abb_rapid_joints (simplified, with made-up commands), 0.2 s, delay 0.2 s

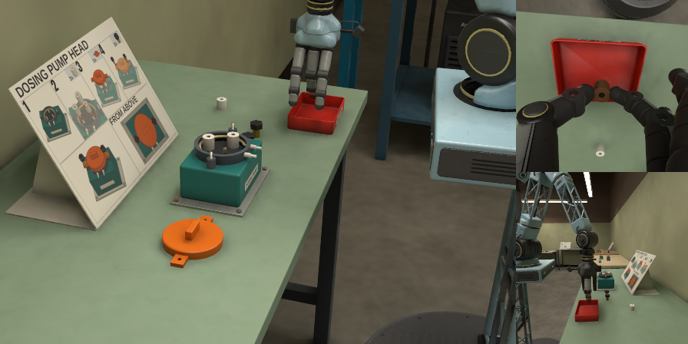R joints 30 21 -3 134 2 26 -120, 439 -243 94, 0 0 -100, 8 100 0, 18, tips 0 -22 175, 30 95 177, 0 19 177, -30 94 176. Torso joints 497. Camera 248 1566 856, 15 -86 -48, -98 -19 3
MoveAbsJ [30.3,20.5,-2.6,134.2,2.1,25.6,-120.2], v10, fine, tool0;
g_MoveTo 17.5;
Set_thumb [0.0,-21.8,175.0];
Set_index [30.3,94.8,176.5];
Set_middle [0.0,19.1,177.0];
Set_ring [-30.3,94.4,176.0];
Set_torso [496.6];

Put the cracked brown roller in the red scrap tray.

MoveAbsJ [30.5,23.5,-2.2,134.9,2.2,21.8,-120.1], v150, fine, tool0;
g_MoveTo 2.3;
Set_thumb [0.0,-8.7,170.0];
Set_index [30.3,94.7,176.6];
Set_middle [0.0,-1.9,168.0];
Set_ring [-30.3,94.7,175.7];
